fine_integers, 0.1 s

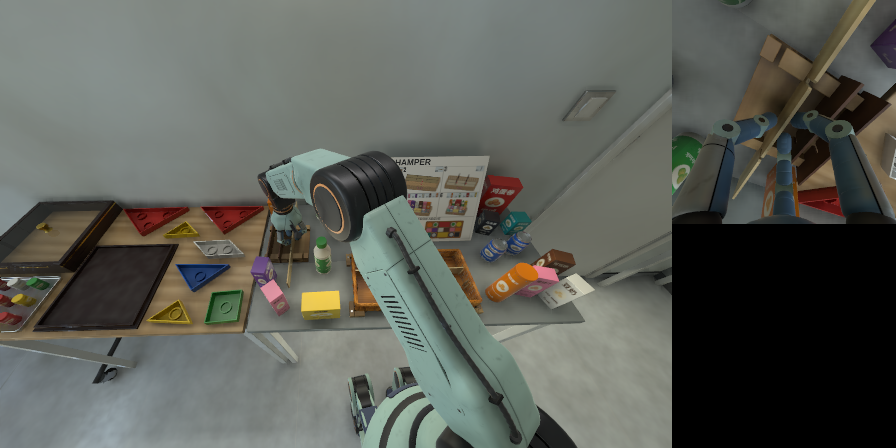R 523 291 847, 0 0 -100, 11 99 0, 19, tips 0 -18 147, 15 9 147, -15 9 146. Base. Camera 49 200 1490, 62 -9 -78, -14 -99 0
52311,29123,84694,1737,31356,-58,1918,0,-1783,14681,1494,858,14653,-1523,904,14626,0,0,0

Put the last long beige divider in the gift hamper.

52351,29113,84686,1735,31353,-54,1321,0,-1183,14681,1094,658,14653,-1123,704,14626,-17,-10,-1
